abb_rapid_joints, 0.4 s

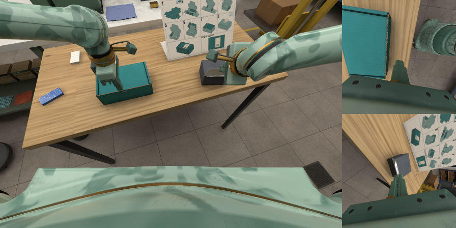R joints 116 47 -121 133 67 -82 33, 484 -188 1047, 67 0 -74, 74 0 67, 0. L joints 111 42 -116 111 120 -85 10, 441 194 1000, 0 0 -100, -98 -18 0, 0. Torso joints 362. Base. Head 0 62. Camera 122 0 1379, 47 0 -88, 0 -100 0
T_ROB_R: MoveAbsJ [115.7,46.6,-121.3,132.8,67.2,-82.4,32.9], vmax, fine, tool0;
T_ROB_R: g_MoveTo 0.0;
T_ROB_L: MoveAbsJ [111.4,42.1,-116.1,111.0,120.3,-84.8,10.2], vmax, fine, tool0;
T_ROB_L: g_MoveTo 0.0;
Set_torso [362.1];
Set_base [0.0,0.0,0.0];
Set_head [-0.1,62.0];

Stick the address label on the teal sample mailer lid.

T_ROB_R: MoveAbsJ [115.5,46.1,-121.3,133.0,67.4,-83.0,33.7], vmax, fine, tool0;
T_ROB_R: g_MoveTo 0.3;
T_ROB_L: MoveAbsJ [111.4,42.1,-116.0,111.0,120.3,-84.8,10.1], vmax, fine, tool0;
T_ROB_L: g_MoveTo 0.2;
Set_base [-0.1,-0.1,0.0];
Set_head [-0.2,61.9];
